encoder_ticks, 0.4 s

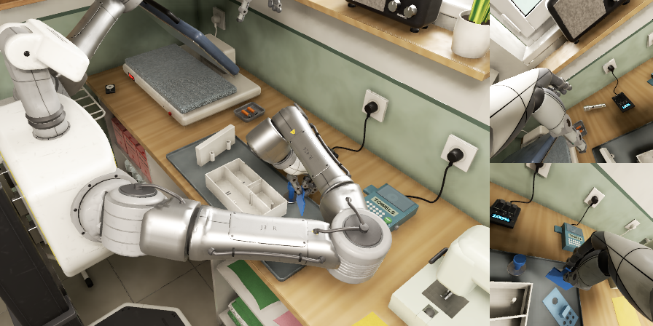R joints 66 60 -57 122 -130 101 -86, 556 -210 147, 2 0 -100, 89 -45 2, 0, tips 17 42 134, 25 58 136, 7 57 135, -11 47 60. L joints 104 53 -58 99 80 -98 68, 666 111 503, 0 0 -100, -100 0 0, 104, tips 9 10 133, 25 -112 135, 6 -113 135, -11 -113 131. Torso joints 727. Camera -45 -727 938, 46 59 -66, 78 -62 -1
2794,2734,1405,3435,565,3197,1075,0,17,42,134,25,58,136,7,57,135,-11,47,60,3227,2646,1390,3179,2956,933,2819,104,9,10,133,25,-112,135,6,-113,135,-11,-113,131,727

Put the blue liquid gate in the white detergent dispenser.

3026,2516,1155,3311,811,3376,1623,0,19,58,128,24,50,133,6,49,131,-11,46,60,3226,2646,1392,3182,2955,931,2820,104,9,10,133,25,-112,135,6,-113,135,-11,-113,131,728
